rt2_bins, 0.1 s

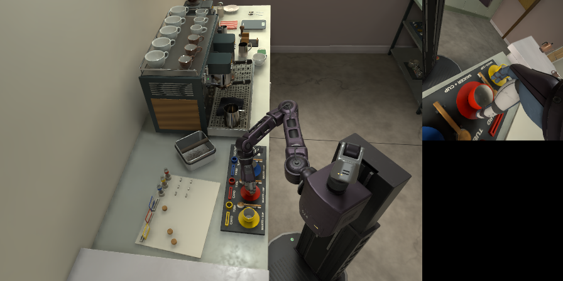R 184 -311 60, 0 -1 -100, 37 93 -1, 72, tips 13 -3 105, 20 82 105, 6 82 105, -8 34 55, -18 33 50. Base. Camera 633 297 1208, -27 -61 -74, -87 48 -8

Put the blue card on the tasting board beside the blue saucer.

0 136 125 128 127 127 120 92 128 132 128 128 123 128 128 124 128 128 128 128 128 128 128 128 128 128
